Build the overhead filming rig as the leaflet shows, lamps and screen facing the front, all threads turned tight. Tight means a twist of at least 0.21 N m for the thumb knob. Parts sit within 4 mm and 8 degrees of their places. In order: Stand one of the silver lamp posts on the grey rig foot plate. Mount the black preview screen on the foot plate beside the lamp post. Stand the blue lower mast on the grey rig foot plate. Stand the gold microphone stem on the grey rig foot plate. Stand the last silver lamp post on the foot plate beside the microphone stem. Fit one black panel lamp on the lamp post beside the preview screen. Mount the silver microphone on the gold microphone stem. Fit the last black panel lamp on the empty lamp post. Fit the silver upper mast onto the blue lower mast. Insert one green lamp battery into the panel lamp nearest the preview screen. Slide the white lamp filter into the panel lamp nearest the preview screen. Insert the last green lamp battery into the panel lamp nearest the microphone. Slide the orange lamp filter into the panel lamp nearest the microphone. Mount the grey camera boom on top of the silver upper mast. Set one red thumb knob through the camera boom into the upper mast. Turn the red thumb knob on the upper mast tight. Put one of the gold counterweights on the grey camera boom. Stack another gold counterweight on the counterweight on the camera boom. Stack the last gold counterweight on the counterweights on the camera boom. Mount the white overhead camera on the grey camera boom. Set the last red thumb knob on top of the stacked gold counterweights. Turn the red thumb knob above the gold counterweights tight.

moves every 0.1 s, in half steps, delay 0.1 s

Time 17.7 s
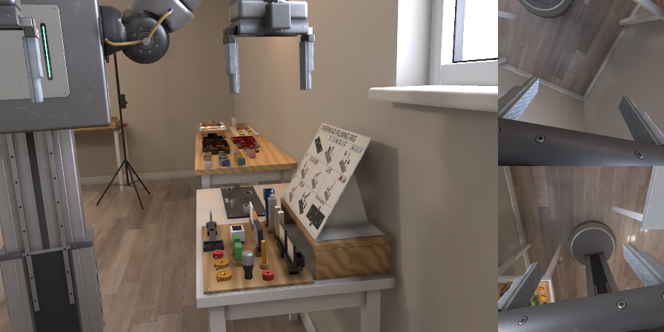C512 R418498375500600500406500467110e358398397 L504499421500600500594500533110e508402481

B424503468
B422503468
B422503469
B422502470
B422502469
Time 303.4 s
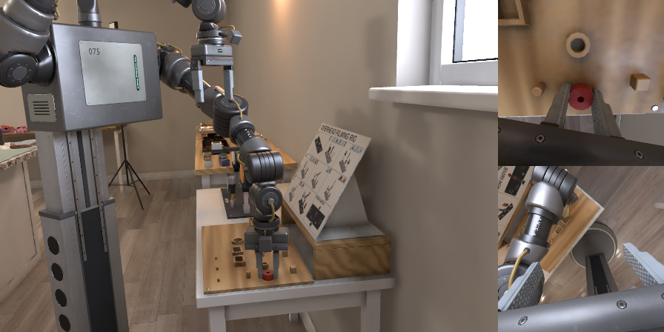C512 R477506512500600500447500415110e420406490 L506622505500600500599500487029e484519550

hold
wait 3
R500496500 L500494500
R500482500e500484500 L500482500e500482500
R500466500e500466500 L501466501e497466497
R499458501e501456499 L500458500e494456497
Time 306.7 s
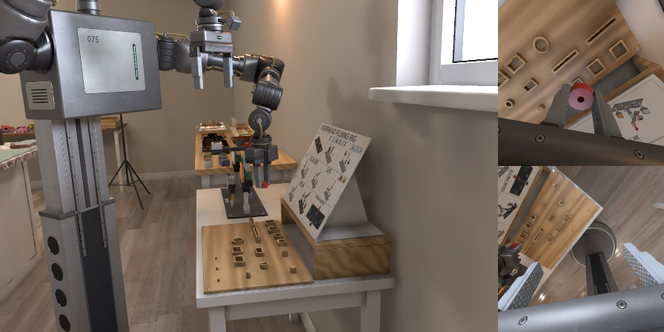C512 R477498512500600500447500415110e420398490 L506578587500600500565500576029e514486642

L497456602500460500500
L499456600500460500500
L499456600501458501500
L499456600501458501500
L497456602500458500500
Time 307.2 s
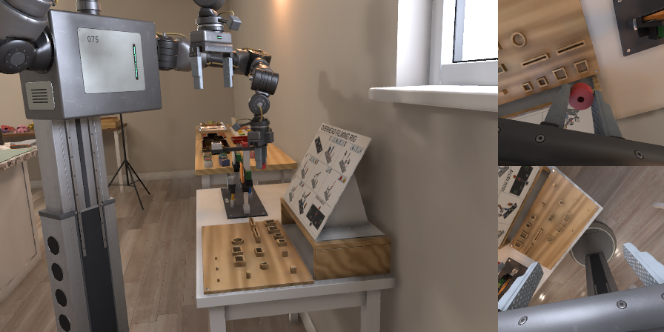C512 R477498512500600500447500415110e420398490 L505567612500600500535500594029e502478668

L499456603500458500500
L499458606500460500500
L500460608501460501500
L502460609500458500500
L500460610500458500500
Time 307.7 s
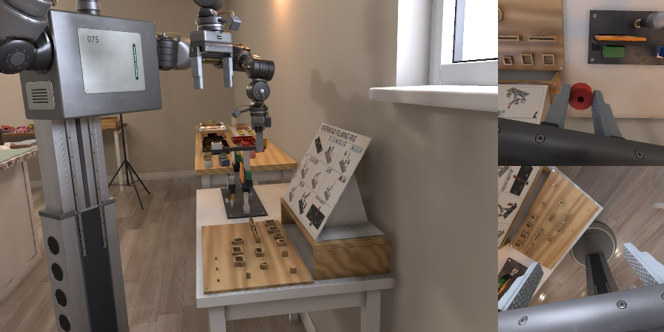C512 R477498512500600500447500415110e420398490 L505557638499600500500500600029e481470689

L501464615501460499500
L503466616503460500500e415464545
L504470618501460501500e424450536
L506474619500462500500e436438522
L510480620501464499500e444446517
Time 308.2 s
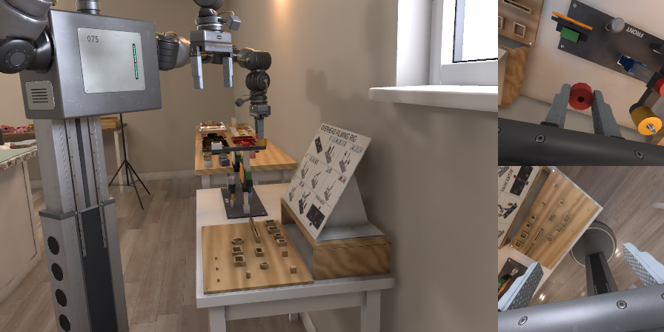C512 R477498512500600500447500415110e420398490 L506549666499600500467500594029e461460700

L511484622501466499500e452460513
L513490618501468499500
L509498611500472500500
L508508586501480499500
L504516560501488499500
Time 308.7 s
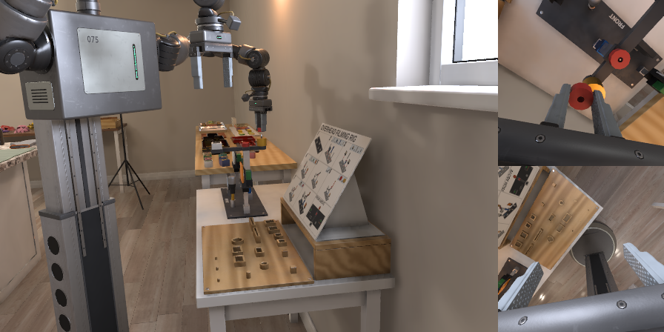C512 R477498512500600500447500415110e420398490 L508548693500600499445500583029e453454702

L502512528
hold
hold
hold
hold
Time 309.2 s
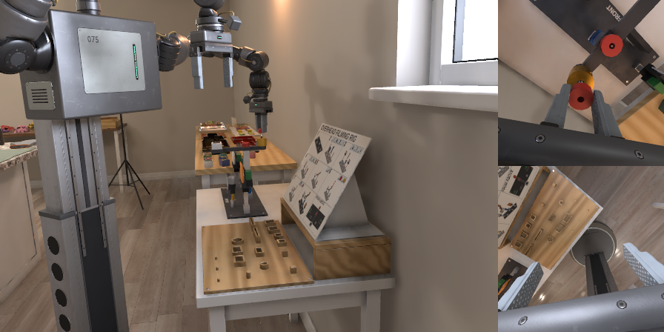C512 R477498512500600500447500415110e420398490 L508549697500600500443500582029e453454702

L499502499
L499506496
L496510493
L497510494
L497510497
L500512500
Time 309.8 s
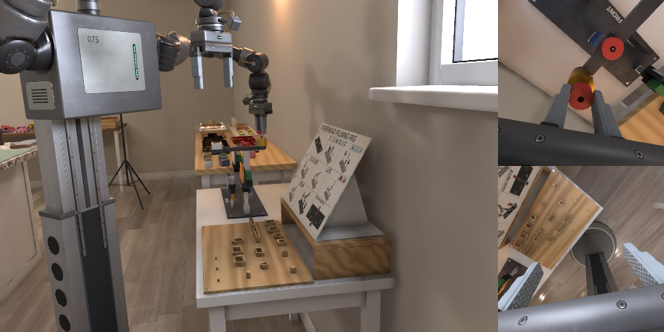C512 R477498512500600500447500415110e420398490 L508551696500600500443500582029e454455702

L500512500
L500512500
R500500500 L499512499
L499508499
L499498499
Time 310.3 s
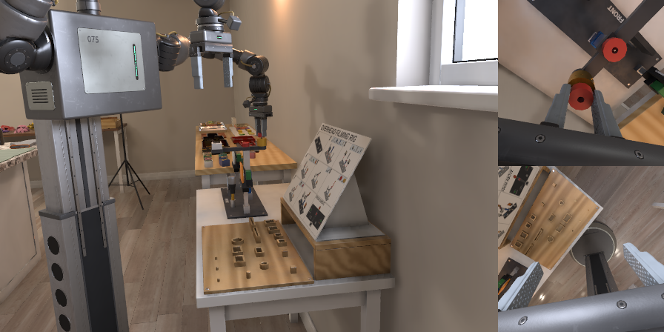C512 R477498512500600500447500415110e420398490 L508554696500600500443500582029e454455702

hold
hold
hold
hold
hold
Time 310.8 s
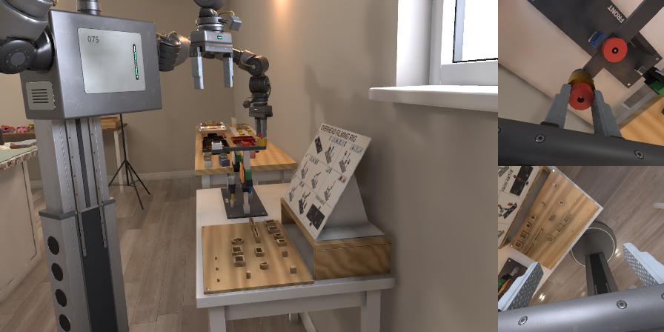C512 R477498512500600500447500415110e420398490 L508554696500600500443500582029e454455702

L499500499500532500500
L500500500500566500500
L499500501500598500500
L500500500500612500500
L499500499500622500500
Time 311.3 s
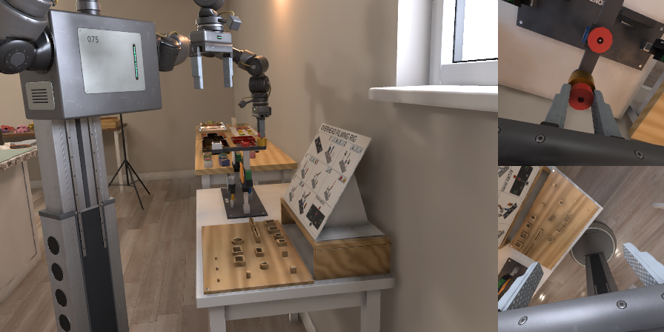C512 R477498512500600500447500415110e420398490 L508554696500600500496500600029e455453701

L499500499501622501500e503488497
L499500499500622500500
L500500500500624500500
L499500501500624500500
L497500500501622499500
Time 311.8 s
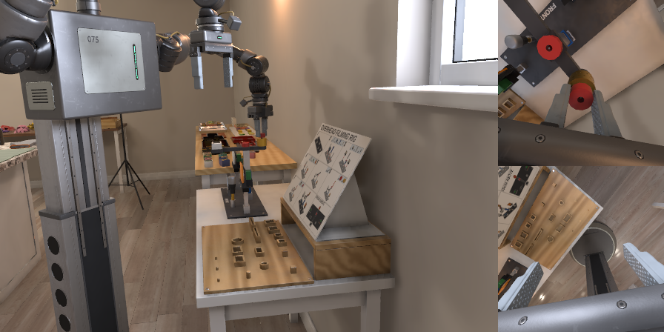C512 R477498512500600500447500415110e420398490 L508554696500600500584500555029e457449700

L497500500501622499500
L497500500500624500500e504488496
L500500500500622500500
L500500500500622500500
L497500500500624500500
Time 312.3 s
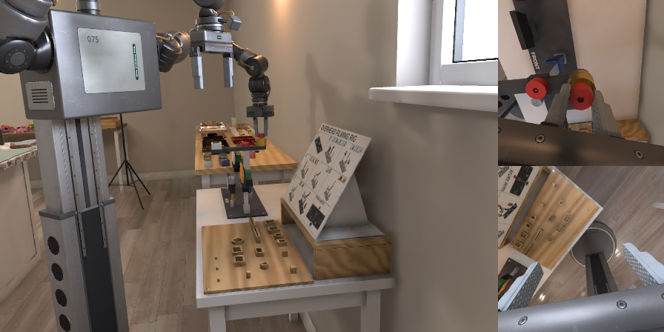C512 R477498512500600500447500415110e420398490 L508554697500600500590500457029e459446698

L497500500500624500500
L497500500500622500500
L497502500500622500500e506490494
L499502501500622500500
L499502501500624500500
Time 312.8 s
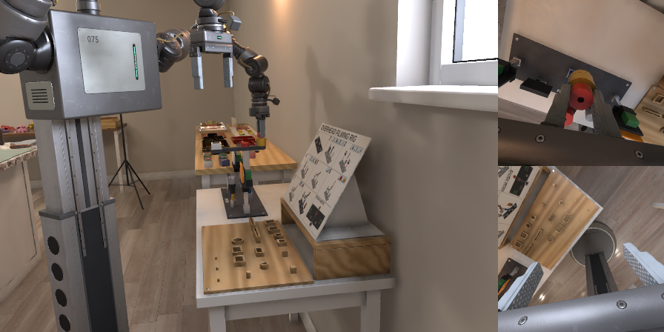C512 R477498512500600500447500415110e420398490 L508554697501600500510500400029e461442697

L499502501500622500500
L497502500500622500500
L497502500501622501500
L499502501501622501500
L499502501501624501500e513490490
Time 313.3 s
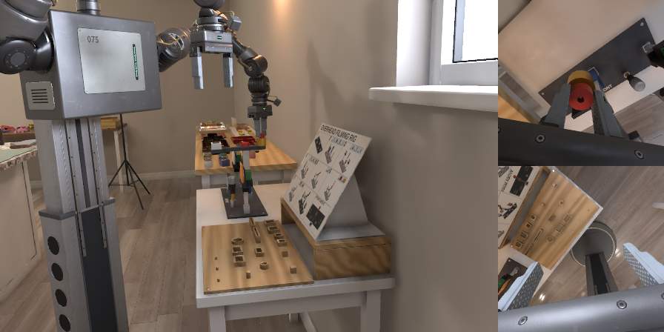C512 R477498512500600500447500415110e420398490 L508554697501600500420501440029e464438693

L499502501499616501500
L499502501499576501500
L499502501500534500500
hold
hold
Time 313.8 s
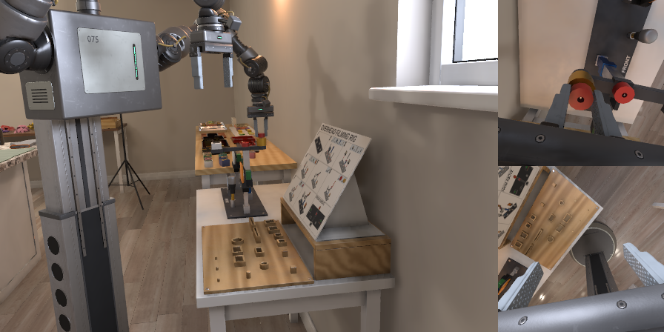C512 R477498512500600500447500415110e420398490 L508554697501600500400501491029e466436692

hold
L499502501500480503511
L499502501499458501500
L497502500499422501500
L499500499500396500500
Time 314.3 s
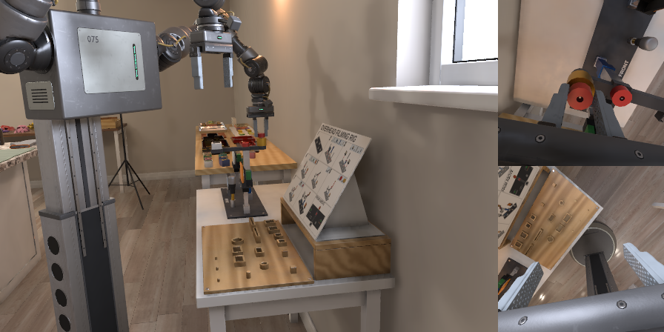C512 R477498512500600500447500415110e420398490 L508554697500600499406500467040e465437693

L500498500500378500500
L500498500500376500500
L500500500499376501500e481520515
L500500500499376501500
L500500500499376499500
